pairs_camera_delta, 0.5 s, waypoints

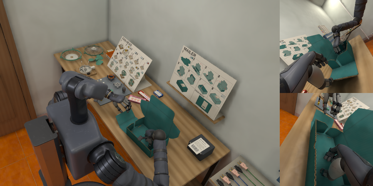R 53 316 1462, -9 75 65, -21 -65 73, 30, tips 14 22 124, 21 67 124, 4 68 124, -13 70 121, -28 73 109. L -104 122 1557, 47 81 33, -74 16 65, 48, tips 14 -15 124, 21 -78 125, 4 -78 125, -13 -78 122, -27 -80 109. Base. Camera 1211, 9 -75 -66

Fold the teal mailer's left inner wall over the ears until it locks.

R: position x=-1 y=+17 z=+11 rotation rx=-0.5 ry=-0.3 rz=+0.1 grip=-15 thumb thumb_x=+1 thumb_y=+8 thumb_z=-1 index index_x=+0 index_y=-2 index_z=+0 middle middle_x=+0 middle_y=+0 middle_z=+0 ring ring_x=+0 ring_y=-1 ring_z=+0 | L: position x=+11 y=+3 z=-8 rotation rx=+0.3 ry=-1.2 rz=+1.5 grip=-8 thumb thumb_x=+6 thumb_y=-8 thumb_z=+1 index index_x=+0 index_y=+1 index_z=+0 middle middle_x=+0 middle_y=+1 middle_z=+0 ring ring_x=+0 ring_y=+0 ring_z=+0 little little_x=+0 little_y=-1 little_z=+0 | base forward=+0 left=+0 turn_left=+0.0
